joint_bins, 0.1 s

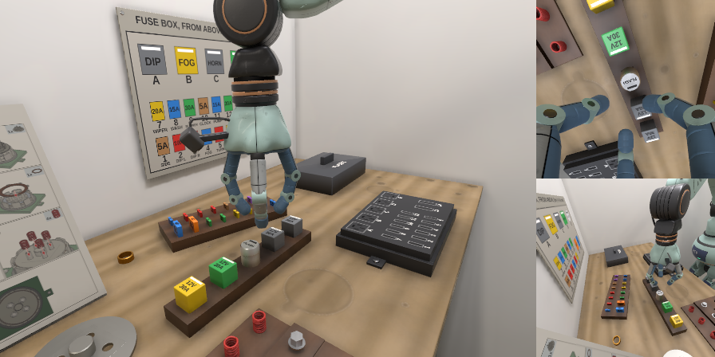R joints -35 45 64 -5 65 82, 511 356 105, 0 -1 -100, 70 -72 0, 41, tips 0 -28 146, 25 15 146, -25 15 146. Torso joints 273. Base. Camera 228 626 282, 67 -67 -31, -72 -69 -4

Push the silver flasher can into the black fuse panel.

127 134 120 128 130 139 75 128 128 128 128 128 128 128 128 128 128 128 128 128
